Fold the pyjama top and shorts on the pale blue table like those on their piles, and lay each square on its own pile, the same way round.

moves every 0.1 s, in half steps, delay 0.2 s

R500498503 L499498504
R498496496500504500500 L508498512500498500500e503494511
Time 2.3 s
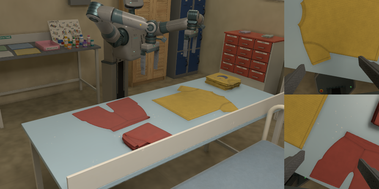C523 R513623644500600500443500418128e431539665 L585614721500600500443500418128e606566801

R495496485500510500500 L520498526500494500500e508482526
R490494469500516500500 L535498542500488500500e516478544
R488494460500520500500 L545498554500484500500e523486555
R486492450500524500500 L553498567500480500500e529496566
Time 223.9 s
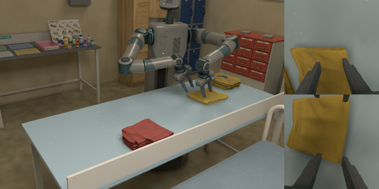C523 R589673702545586525431551449049e475623675 L614671675532587537429548449052e652588710

R501512501504500496500 L492522500e460524485
R501516501503500497500 L497524503504500496500
R501520501503500497500 L500524506
R501524501 L500526506
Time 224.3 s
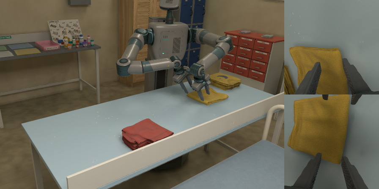C523 R589675702548583527432555451049e473626677 L611675674538583540432555451052e640590706

R501526501503500497500 L500524506500500497500
R501530501 L500526506
R501530501 L500524506501500496500
R503522500 L502518504
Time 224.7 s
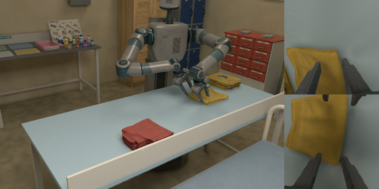C523 R589678702550582528433556451049e472628678 L611679674539582541433556451052e639593706

R501512501
hold
hold
hold
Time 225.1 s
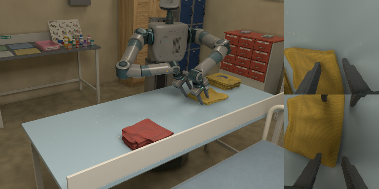C523 R589682702550582528434557452049e471631679 L611682674540581542434558452052e637596705

hold
hold
R503498503 L503498503
L504498504
hold
R503498503
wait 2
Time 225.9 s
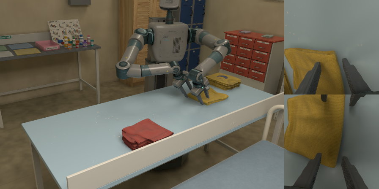C523 R589682702550582528433557452049e471631679 L612682675540581542434558452052e637596706

hold
R503502503503502494500 L503502506501500499500
R506506505505502491500 L505506507506500497500
R507510507508502488500 L506508508507500493500
R510508509508500488500 L506508508508500491500
R512506511 L509506508507502493500
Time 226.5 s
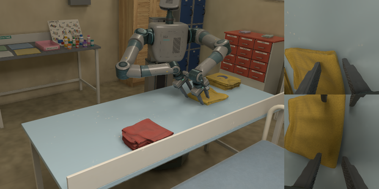C523 R590682702552581529434559452049e471632680 L612682675541581542434558452052e637596706

R513502512505500494500 L512504511505502494500
R513502512 L512502511
R513502512 L513502512
R512500511 L513502512
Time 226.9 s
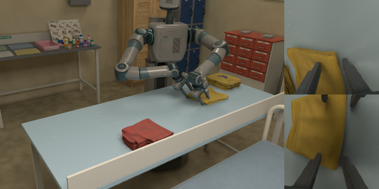C523 R591684703556577531438564455049e469635681 L613684676544577545437563455052e634598705

L512502511
R507498507
hold
hold
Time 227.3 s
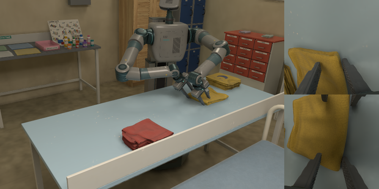C523 R593684704556576532438565456049e471636681 L614684677545577545437563455052e636598705

R501500501499500499497 L505502507501500499494
hold
hold
R501498501500500500500
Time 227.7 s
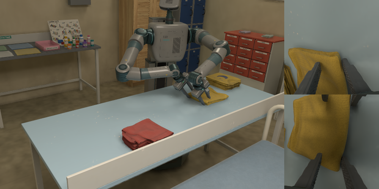C523 R593684705556576532438565455046e471636681 L614683677545577545437563455052e636598705

hold
R500498503500500500496 L500498503501500499496
hold
R500498503500500500496 L501498501500500500496
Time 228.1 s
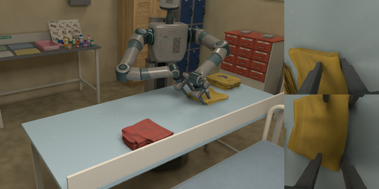C523 R593684705557576532438565455046e471637681 L615684677545577546437564455046e636598705

L500500500
R500500500500500500496 L500500500500500500496
R499502499 L497502500
R497502500500500500496 L497502500500500500496
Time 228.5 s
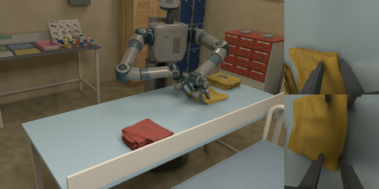C523 R593684705557576532438565455038e471637681 L615684677546576546437564456038e636598705

R497502500 L497502500
R497502500500500500496 L497500500499500499496
L497500500
R497502500500500500496 L497500500500500500496
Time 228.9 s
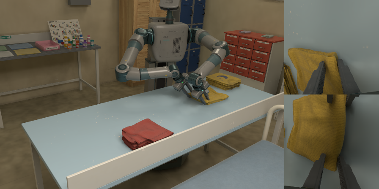C523 R593684704557576532438565455030e470637682 L614685677546576546437564456030e635599705

L499502501
R497502500500500500496 L499502501499500501496
L499502499
R497502500500500500496 L499502499499500501496
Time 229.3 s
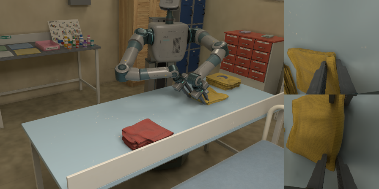C523 R592685704557576532438565455022e469637682 L614685676546576546437564456022e634599705

R497502500 L499502499500500500500
R497502500499500501495 L497502500500500500496
R499502499 L497502500
R499502499499500501495 L497502500500500500494
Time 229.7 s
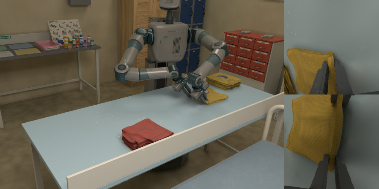C523 R592685704557576532438565456015e469637682 L613685676545576546437564456015e634600705

R499502499500500500495 L497502500500500500494
R497502500
R497502500 L499502501
hold
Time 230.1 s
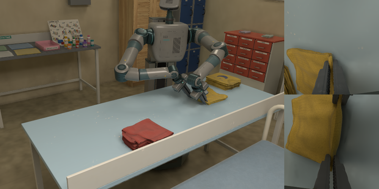C523 R591686703556576532438565455007e469637682 L613686675546576546437564456008e633600705

hold
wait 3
R500496503 L500494503
R500490503499500501500 L500490503
R503484503 L501482501497498500500
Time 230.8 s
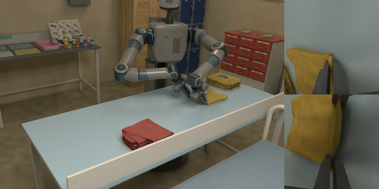C523 R591686703557576532438565455007e468637682 L613686675546576546437564456008e632601705

R503478503497500503500 L503478503
R504472504497500506500 L504472504497498503500
R506466505495500509500 L506466505495500506500
R509460508493500510500 L509460508492500509500
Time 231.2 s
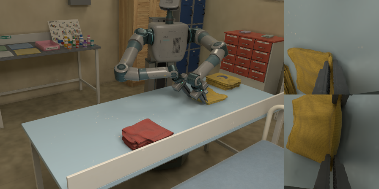C523 R591685703556576532438564455007e469636682 L613685675545576546438564455008e633599705

R512454511493500510500 L512454511492500509500
R513448512492500509500 L513448512492500512500
R515444513491500510500 L516442515493500510500e545440516
R516440515491500510500 L516438515493500510500e542428519
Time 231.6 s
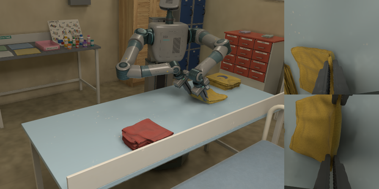C523 R592679704553580530435560454007e472632679 L614679676543579543435560453008e638594706

R518438516492500512500 L519436517493500510500e541426521
R519436517491500513500 L519436517491498513500
R522436520489498515500 L522436517488498516500
R527432521487498518500 L525434520487498518500
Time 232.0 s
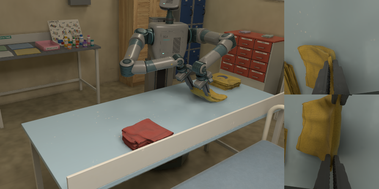C523 R594670705548584526432555451007e479625675 L616670678538583540432555451008e646584708

R528432523487500518500e588420480 L528430523487500518500
R530428524485500519500e591414483 L531428525488500519500
R530428524485500519500e590410487 L531426525488500519500
R528428525485500519500 L530428524488500519500
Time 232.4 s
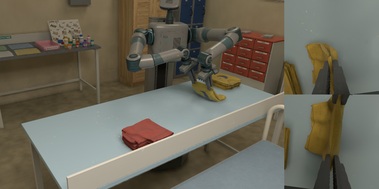C523 R598660708541589521428546448007e491615671 L620661680530589535428545447008e657575714

R528430525487500518500 L530428524487500518500
R527432524487500518500 L525430523487500518500
R524432521487500518500 L524432521487500518500
R522434520487500518500 L522434520488500516500e557470557
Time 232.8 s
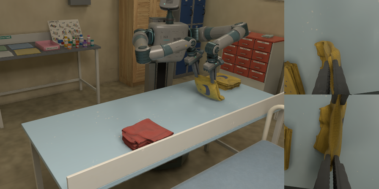C523 R603650711532594514424534445007e505600669 L625650684521593528424534445008e669568723

R522436520487500518500 L522436520488500516500e554472557
R521438519488500516500 L521436519488500516500
R519438517488500516500 L519438517488500516500
R515438516488500516500 L516438515488500516500
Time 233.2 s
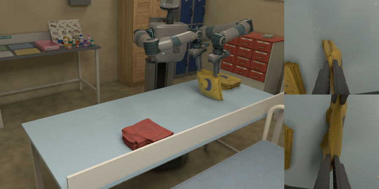C523 R607639714523597508421523443007e518588671 L629639687513597522421523443008e679562732

R512438511488500516500 L511440512488500516500
R508440510489500515500 L508440510489500515500
R505440507491500510500 L505440507492500512500
R502442507492500509500 L503440506495500509500
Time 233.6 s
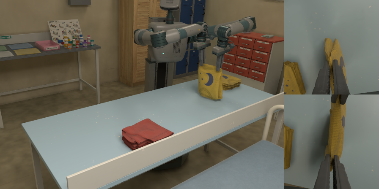C523 R610630717514599502420512442007e528576675 L632630689504599515420512442008e687560741

R500442506493500507500 L503440506496500507500e508480521
R502442504495500506500 L500440506495500506500e505476521
R502442504495500506500 L502442504495500506500
R500442503495500506500 L499442504495500506500
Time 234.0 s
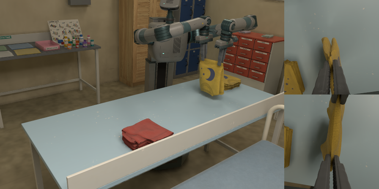C523 R611621717508600497419505441007e533568679 L633621690498599512419505441008e690557746

R497446503495500506500e508448521 L499446501495500506500
R497460503e505456518 L497460500
R496476502e499472510
Re499488504 L496488502
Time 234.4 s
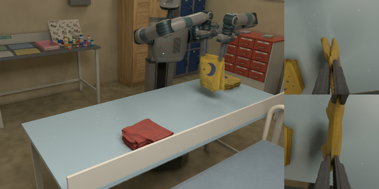C523 R612613718505600495419501441007e535561682 L633613690495599509419501441008e691554749

hold
hold
L497498503
hold
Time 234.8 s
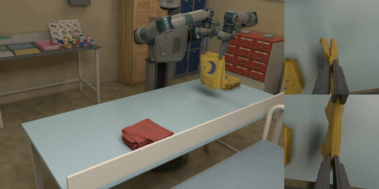C523 R612610718504600494419500441007e535557683 L633610690494599508419500441008e691553750

hold
R496498502 L496498502
R494498500 L493498502
hold
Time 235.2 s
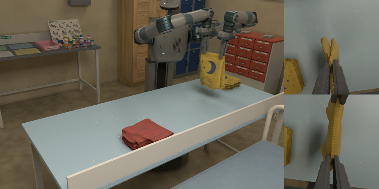C523 R612610718504600494419500441007e535557683 L633610690494599508419500441008e691553750

hold
hold
hold
hold
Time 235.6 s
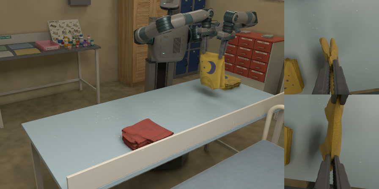C523 R611610717504600494419500441007e535557683 L633610690494599508419500441008e691553750

hold
B499500501
B494501508
B486502520
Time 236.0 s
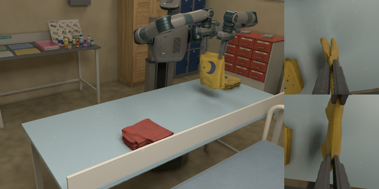C523 R611610717504600494419500441007e535557683 L633610690494599508419500441008e691553750

B476503533
R498494511499500501500 L499494510499500501500 B468504545
B460505556
R497496506 L499496504 B454505565
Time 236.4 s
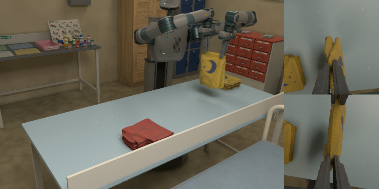C523 R615610725505600495422500437007e540556688 L638610699494599508422500437008e693552762

B449505572
B445505576
B443505579
R494498500 B443505581
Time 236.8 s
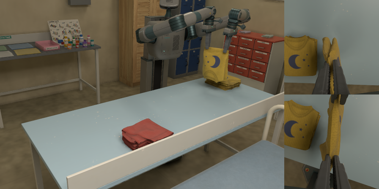C523 R626610757505600495435499424007e559556706 L653610735491599507435499424008e696553807

B444505580
B446505576
B451505569
B457505561
